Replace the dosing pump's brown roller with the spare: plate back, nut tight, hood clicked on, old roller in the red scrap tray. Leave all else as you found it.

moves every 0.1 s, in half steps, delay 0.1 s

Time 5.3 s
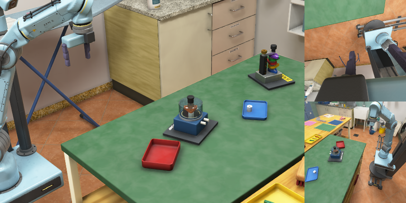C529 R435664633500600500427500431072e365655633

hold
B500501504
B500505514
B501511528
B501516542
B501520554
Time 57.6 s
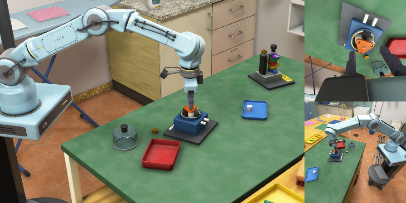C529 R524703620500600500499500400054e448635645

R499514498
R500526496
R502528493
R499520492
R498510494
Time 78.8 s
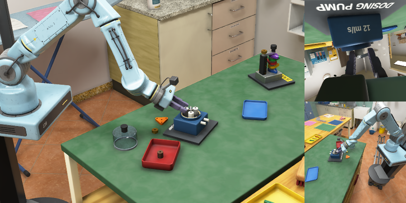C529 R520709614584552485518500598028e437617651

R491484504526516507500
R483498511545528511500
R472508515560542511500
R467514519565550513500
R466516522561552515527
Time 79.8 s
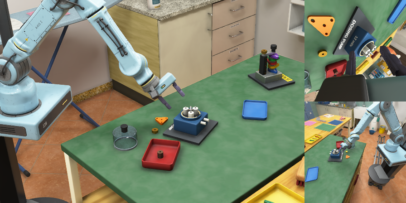C529 R506710622559580489579446530055e424606639

R472516528543566518500
R474514527540570519500
R478514528538572520500
R482518526534572521500e523514553
R487520522530572523500
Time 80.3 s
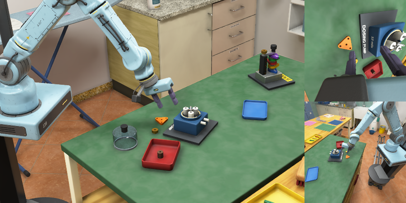C529 R498714631535593493579467448055e427606650

R493518522526574522500
R496520517522576524500
R501526515518576525500
R506528510514574525500
R507524508508562521500
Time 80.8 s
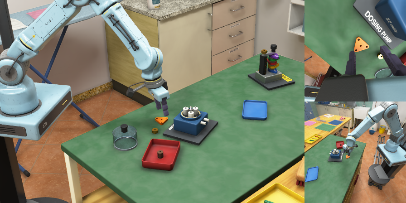C529 R497721636510599498527496404055e437616662

R506518504504546516500
R503510501501524508500
R502504499
hold
hold
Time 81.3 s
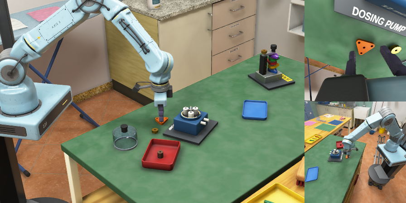C529 R498724637500600500499500400055e441621665

R499514498
R498526494
R499528492
R499518492
R500508496
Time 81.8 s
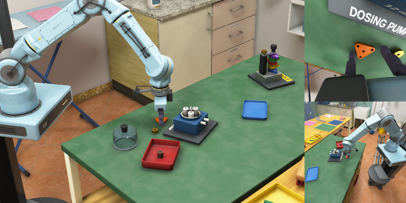C529 R498729635500600500499500400055e443624664

hold
hold
R498500501500500500460
R498500501500500500460
R500500500500500500460
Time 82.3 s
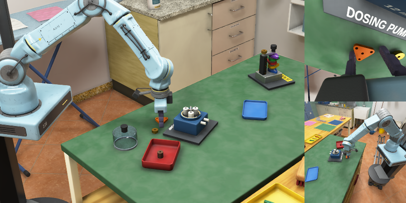C529 R497729635500600500499500400049e443624663

R500500500500500500460
R500500500500500500490
R500500500500500500490
R500500500500500500490
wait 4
R502476499
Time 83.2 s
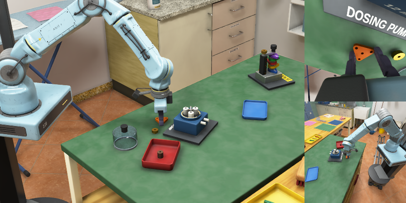C529 R497729635500600500499500400041e443624663

R503446497
R512420491
R525408482e482476498
R548414469
R566434460
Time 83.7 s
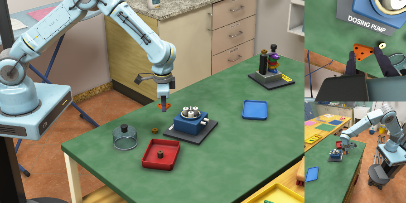C529 R503709631500600499499499400041e439618662

R574456452
R576472452
R567488457
R555506466
R536510477
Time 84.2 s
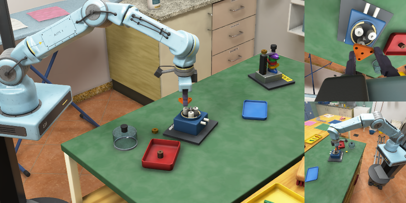C529 R522702619500600500499500400041e448634650

hold
hold
hold
hold
R500502500
R501506502500498500500
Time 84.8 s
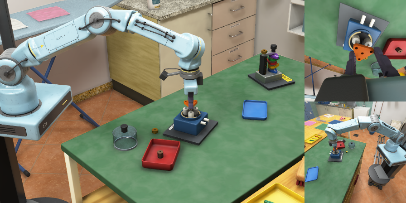C529 R524703618500600500499500400041e449636649

R501508502
R500508500
R500510500
R500510500
R500506500
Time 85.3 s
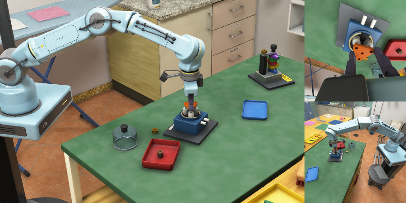C529 R524705618500600500500500400041e450637649

hold
hold
R500506500
R500512500
R500512500
R500510500500500500510
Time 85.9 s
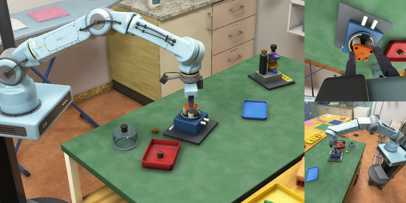C529 R524707618500600500500500400041e450638649

hold
hold
hold
hold
hold
R499484503
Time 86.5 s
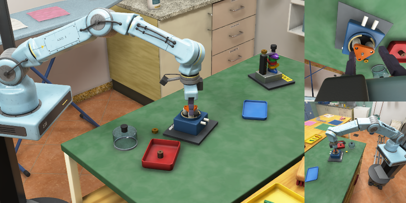C529 R524708618500600500500500400051e450638649

R493472505
R464480501500502500500
R431496494500506500483
R411512491500508500500e460430524
R403528492500508500500e461438521
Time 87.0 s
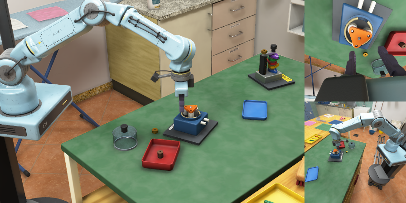C529 R514705618500600500497500400046e445629651

R407548493500508500500e470456512
R415560492500510500500e482476503
R442566494501508502500e499498498
R471562496501506502500
R489540498
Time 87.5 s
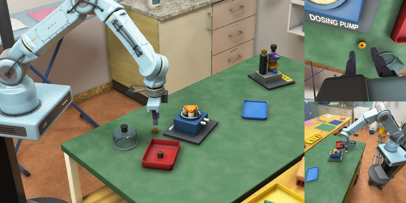C529 R493721616500600500489500401034e440620654

hold
R500500500
hold
hold
hold
R499510498
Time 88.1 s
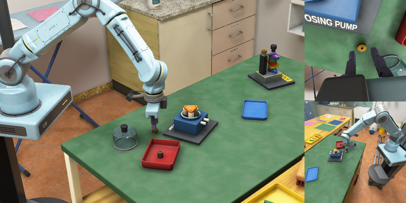C529 R492723616500600500488500401034e440621654

R499520498
R499524496
R500522496
R500516494
R500510494
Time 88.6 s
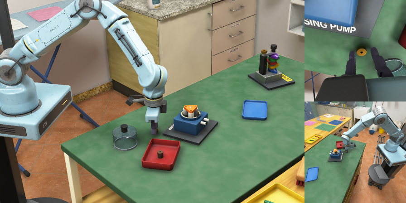C529 R492727615500600500488500401034e442623652

hold
hold
R500500500500500500465
hold
hold
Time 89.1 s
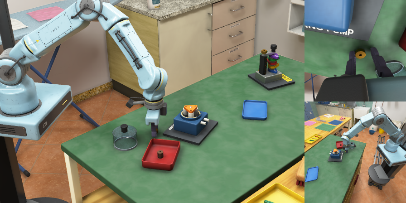C529 R492729614500600500488500401034e443624651

hold
hold
hold
hold
hold
